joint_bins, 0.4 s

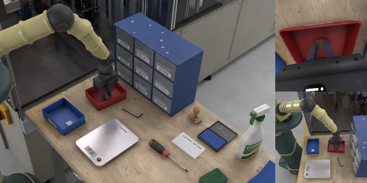R joints 35 61 17 94 -31 30 -89, 539 -210 18, -1 0 -100, 100 0 -1, 25. Torso joints 829. Camera -217 -1217 1197, 51 53 -68, 74 -67 3

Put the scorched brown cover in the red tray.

128 128 128 128 128 128 128 88 128
